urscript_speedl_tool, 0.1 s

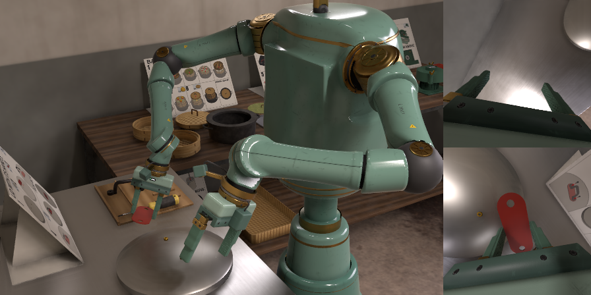R -249 801 1345, -31 93 -20, -95 -30 8, 51. L -50 614 874, -45 88 -14, 58 41 71, 110. Base. Camera 913, -1 41 91, 100 3 0

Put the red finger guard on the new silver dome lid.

speedl(in_tool([0.255, -0.080, 0.048, 0.60, -0.23, -0.99]), a=5) # right
rq_move(142) # right
speedl(in_tool([0.000, 0.000, 0.000, 0.00, 0.00, 0.00]), a=5) # left
rq_move(0) # left
set_base([0.000, 0.000, 0.00])
